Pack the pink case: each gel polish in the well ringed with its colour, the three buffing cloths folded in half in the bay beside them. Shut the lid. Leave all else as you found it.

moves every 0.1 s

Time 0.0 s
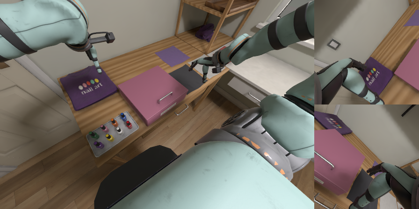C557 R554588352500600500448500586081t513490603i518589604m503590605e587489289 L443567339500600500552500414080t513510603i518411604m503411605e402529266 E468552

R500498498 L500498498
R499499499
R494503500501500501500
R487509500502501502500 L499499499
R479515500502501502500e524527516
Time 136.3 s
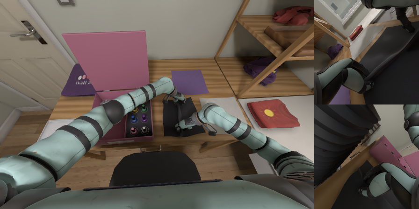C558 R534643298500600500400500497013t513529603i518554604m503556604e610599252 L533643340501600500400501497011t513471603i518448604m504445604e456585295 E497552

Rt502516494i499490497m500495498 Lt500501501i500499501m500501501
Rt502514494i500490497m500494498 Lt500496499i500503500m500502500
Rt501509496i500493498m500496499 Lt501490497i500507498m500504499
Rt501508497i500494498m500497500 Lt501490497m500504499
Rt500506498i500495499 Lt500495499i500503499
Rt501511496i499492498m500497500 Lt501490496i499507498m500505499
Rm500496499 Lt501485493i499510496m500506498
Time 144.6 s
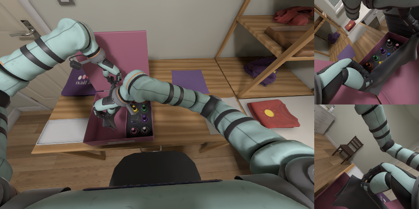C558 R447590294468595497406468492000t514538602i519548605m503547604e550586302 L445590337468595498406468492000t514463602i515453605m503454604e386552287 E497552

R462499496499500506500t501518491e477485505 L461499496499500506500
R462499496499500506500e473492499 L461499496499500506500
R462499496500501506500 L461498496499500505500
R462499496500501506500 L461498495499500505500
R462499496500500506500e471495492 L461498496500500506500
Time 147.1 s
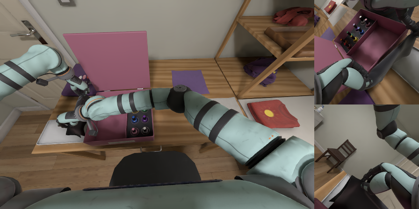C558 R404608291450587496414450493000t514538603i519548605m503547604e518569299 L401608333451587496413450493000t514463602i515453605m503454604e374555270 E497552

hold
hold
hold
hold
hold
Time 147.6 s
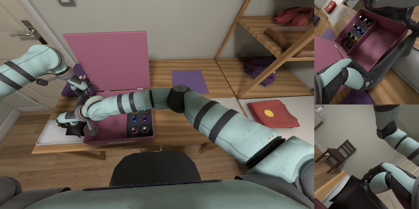C558 R404608291450587496414450493000t514538603i519548605m503547604e518569299 L401608333451587496413450493000t514463602i515453605m503454604e374555270 E497552

hold
hold
hold
hold
hold
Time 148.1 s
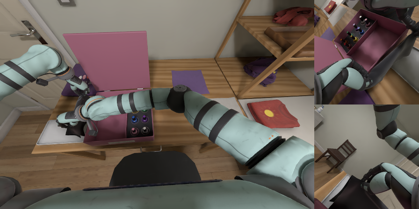C558 R404608291450587496414450493000t514538603i519548605m503547604e518569299 L401608333451587496413450493000t514463602i515453605m503454604e373555270 E497552

hold
hold
R502499498 L502498500
R506501498 L506501500
R510504499500500499500 L510505500
R515508500 L515508500500500499500
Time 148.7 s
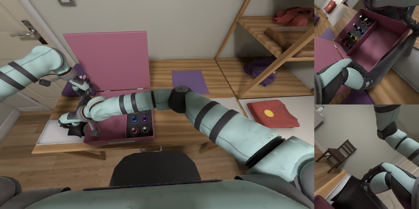C558 R406609291451587496413451493000t514538603i519548605m503547604e520571299 L403609334450587496413450493000t514463602i515453605m503454604e374556271 E497552

R519512500500500498500 L519511501500500498500
R520513500 L519513501501500498500
R520514500501499497500 L519513501501500497500
R519514499501499494500 L519514500501500495500
R518514499501500492500 L518514500501500492500
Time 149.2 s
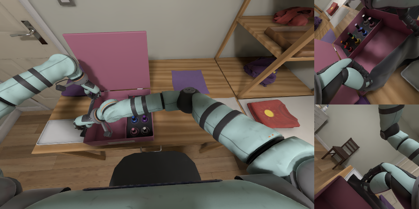C558 R416617292456590497411456492000t514538603i519548605m503547604e528575301 L413617334456590496411456493000t514463602i515453605m503454604e377562273 E497552

R518514500500500492500 L517514501501500491500
R518514500500500492500e505493506 L517514501501500492500
R518514500501500492500e504493506 L518514500501500492500
R517515499501500491500 L517515500501500491500
R517515500501500490500 L516515501501500491500
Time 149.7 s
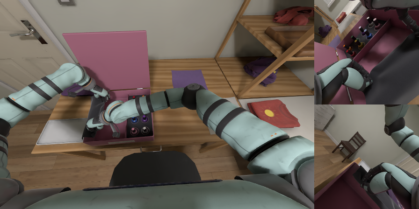C558 R426626293471596498405471492000t514538602i519548605m503547604e531573304 L422626335471596497405471492000t514463602i515453605m503454604e379570273 E497552

R517515500501500490500 L516515501501500491500
R516514500501500490500 L516515500501500490500
R516514500501500490500 L516514501502500489500
R517513500501500490500 L517513501501500490500
R518512499501500491500 L518512500501500492500
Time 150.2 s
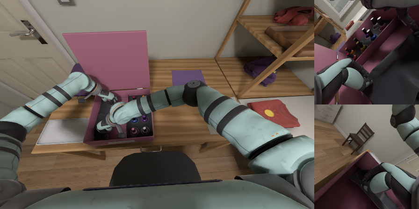C558 R435635294489599500401489492000t514538602i519548605m503547604e532570305 L432635336490599499401490492000t514463602i515453605m503454604e383580272 E497552

R517510500500500493500 L517510500501500493500
R515507500500500494500 L515507500501500494500
R511505499501500495500 L511505500501500496500
R508503499501500497500 L508503500501500497500
L504500500
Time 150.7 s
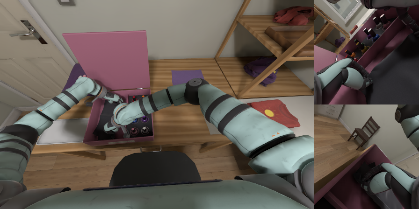C558 R442640294499600500400499492000t514538602i519548605m503547604e533569306 L439640336500600500400500492000t514463602i515453605m503454604e386585271 E497552

hold
hold
R504500499 L505499500
R508501499 L508500500
R509500499 L508500500
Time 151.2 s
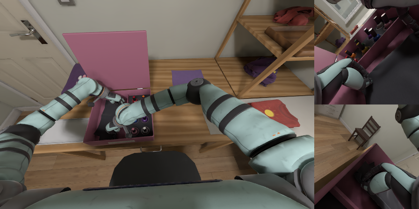C558 R444640294500600500400500492000t514538602i519548605m503547604e535569306 L441640337500600500400500492000t514463602i515453605m503454604e387586272 E497552

R508499499t501517492 L507500500t502482492
R505499499t500510495i498491496m501497498 L505499500t501489496i501510496m500502499
Rt499496500i499500499m501503500 Lt500503500i502500499m500495500
Rt499486502i499507501m500507501 Lt499513502i502493500m500491501
Rt499485502i500508501m500508501 Lt498515502i502492500m500492501
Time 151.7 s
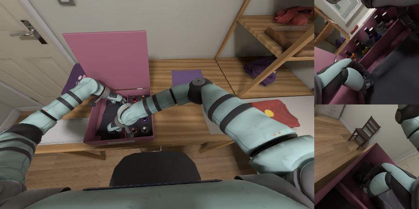C558 R445641294500600500400500492009t513530603i518552605m504552605e536570307 L442641337500600500400500492009t514470604i517449605m503447605e388586273 E497552

hold
Ri500502500m500502500 Lt500505500
Rt500499500 Lt500501500
hold
hold
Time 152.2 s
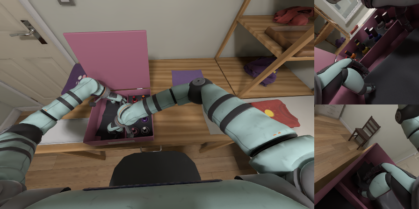C558 R445641294500600500400500492020t513523604i518556605m503556605e536570307 L442641337500600500400500492020t513477605i518444605m503444605e388586273 E497552

R499495499t500499500i500501500m500501500 L499495498t500501500i500499500m500499500
R498491499t500497500i500503500m500503500 L498491498t500503500i500497500m500497500
R498486499 L497485499
R498481499t500497500i500503500 L497480499
R498476498t500497500i500503500m500503500 L498476499t500503500i500498500m500497500
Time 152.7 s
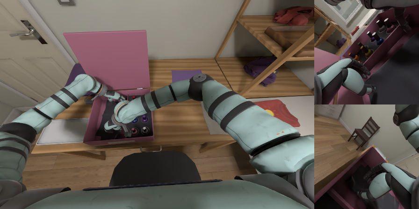C558 R444634294500600500400500492026t513520604i518559605m503559605e536566308 L441634337500600500400500492026t512480605i518441605m503441605e386583272 E497552

R499472498t500497500 L499472499
R500468498t500496500i500504500m500504500 L500468499t500504500i500496500m500496500
R501466499i500502500 L501466499t500502500i500498500m500498500
R503467500t500495500i500504500m500504500 L503467499t500505500i500495500m500495500
R505472499 L505472499
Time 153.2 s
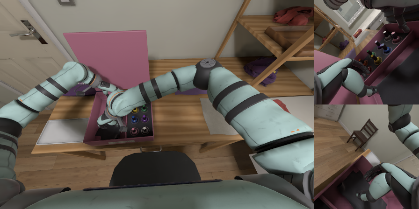C558 R444617294500600501400500492037t512515604i518564605m503564605e537555311 L441617337500600501400500492036t512485605i518436605m503436606e382575274 E497552

R504482499 L504483500
hold
L501498499
hold
hold
hold
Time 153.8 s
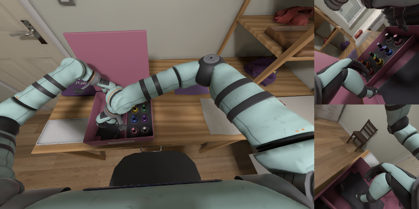C558 R445615294500600500400500492040t512513604i518565605m503565605e537552311 L441615337500600500400500492040t512487605i518434605m503434606e382573275 E497552

hold
hold
L501499499
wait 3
R498501498t500503500i500498500
R495504498t501508500i500495500m500498500
R492507498t500504500i500496500m500496500
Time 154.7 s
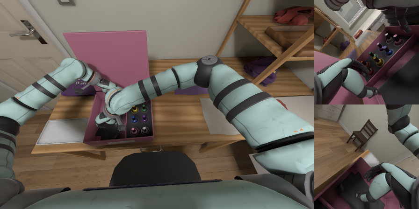C558 R443616294500600500400500492036t513516604i518563605m503565605e536553311 L441615337500600500400500492040t512487605i518434605m503434606e381573275 E497552

R489510498t500506499i500496499
R485514497500500500500t500501500i500498500m500499500
R483517497t500503500i500496500m500495500
R485519497
R488521497t500503500i500496500m500495500
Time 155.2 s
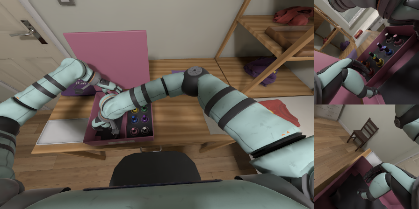C558 R435625293500600500400500492025t513521604i518557605m503559605e528560307 L441615337500600500400500492040t512487605i518434605m503434606e382573275 E497552

R492523497t500503500i500496500m500495500
R496523497i500496500m500495500
R499521498t500503500i500495500m500495500
R500517498t500503500i500496500m500495500
R501513499500500500500t500503500i500497500m500497500
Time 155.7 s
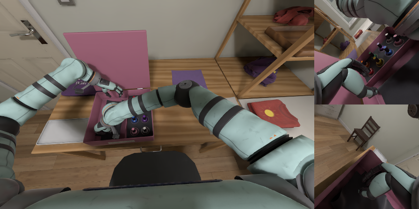C558 R432637292500600500400500492014t513525604i518551605m503551605e524569302 L441615337500600500400500492040t512487605i518434605m503434606e382573275 E497552

R501509499t500503500
R501505498t500503500
R501503499t500504499i500497499m500498499
R501502499t500501500i499500500m500499500
Rt500503499i500498499
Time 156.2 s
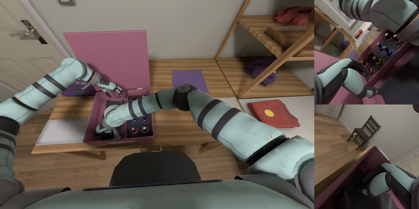C558 R432641292500600500400500492007t513529604i518548605m503549605e523571301 L441615337500600500400500492040t512487605i518434605m503434606e382573275 E497552

Rt500508497i500494498m500498499
Rt500500501i500501501m500501501
Rt500500501i500501501m500499500
Rt500504499i500498499m500497499
Rt500498501i500502500m500501500
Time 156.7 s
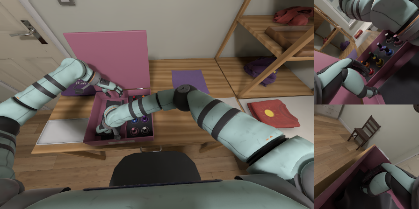C558 R432641292500600500400500492000t513533603i518546604m503547604e523571301 L441615337500600500400500492040t512487605i518434605m503434606e382573275 E497552

hold
R501499499
R500500500
R498500500
R496499501
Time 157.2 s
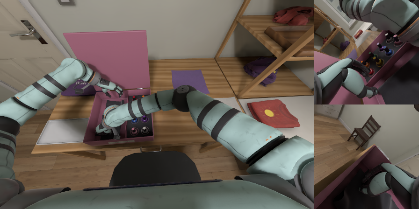C558 R431642293500600500400500492008t513529605i518549605m503549605e523572301 L441615337500600500400500492040t512487605i518434605m503434606e381573275 E497552

R494499502
R493499502t499500500
R493499502t499500499
R493499501i500501501
R493499501t499501499
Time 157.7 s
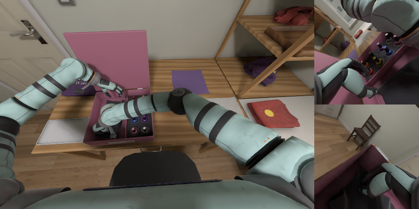C558 R427642294500600500400500492008t513528604i518549605m503549605e519572298 L441615337500600500400500492040t512487605i518434605m503434606e382573275 E497552

R495499501
R497499500
R498499500i500503500
R499499500t500500501
Ri501504501
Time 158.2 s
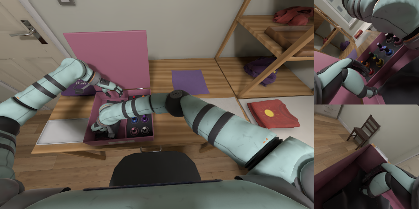C558 R425642295500600500400500492008t512529604i518549605m503549605e517573297 L441615337500600500400500492040t512487605i518434605m503434606e382573275 E497552

hold
hold
R502492499i500503501m500501500
R503484499t500499500i500504501
R504475499i500501500m500501500
R506467500t500498499m500502500
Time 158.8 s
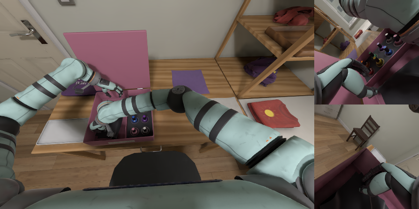C558 R426636295500600500400500492010t513528605i518553606m503550605e519569299 L442615337500600500400500492040t512487605i518434605m503434606e382573275 E497552

R507458500t500498500
R509452500t500498500m500502500
R516453502t500498500i500501499
R524459503500501500500t500498500i500502499m500502500
R531473504500505500500t500496500i500504500m500504500
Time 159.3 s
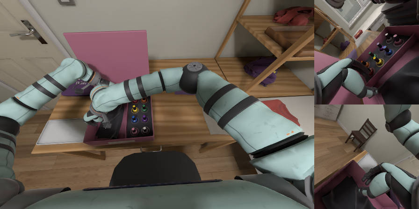C558 R433612296500600501400500493014t512526604i518553605m503553605e528553308 L442615337500600500400500492040t512487605i518434605m503434606e382573275 E497552

R537488505499510500500t500497500i500503500m500503500
R543496507499512499500t500495500i500504500m500504500
R549499507500512499500t500498500m500502500
R551499507500512499500t500495500i500505500m500505500
R551500508499512499500t501498500i499502500m500502500
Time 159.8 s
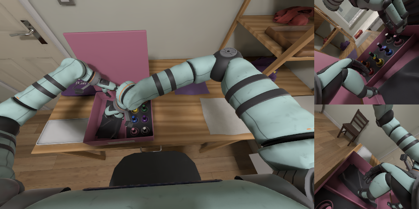C558 R456609300500600501401499514025t512521604i518558605m503558605e550548314 L441615337500600500400500492040t512487605i518434605m503434606e382573275 E497552

R551500508499512500500t501495500i499505500m500505500
R551501507500512499500t500498500i500502500m500502500
R551501507500512499500t500494500i500505500m500506500
R551500508500512499500t500497500i500502500m500502500
R551500508499513499500t500494500i500506500m500506500
